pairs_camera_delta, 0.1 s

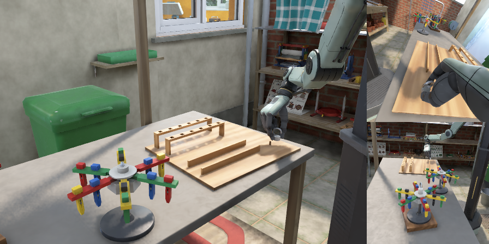R 383 54 1365, 12 99 9, -93 14 -33, 9, tips 20 37 148, 20 79 150, 8 52 81, -13 49 72. Base. Camera 582, -2 -94 -34

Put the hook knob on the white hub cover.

position x=-22 y=-13 z=-19 rotation rx=-0.1 ry=+3.2 rz=+1.4 grip=-9 thumb thumb_x=+0 thumb_y=+14 thumb_z=-4 index index_x=+2 index_y=-14 index_z=-4 middle middle_x=+0 middle_y=+0 middle_z=-4 ring ring_x=+0 ring_y=+1 ring_z=-3 | base forward=+0 left=+0 turn_left=+0.0
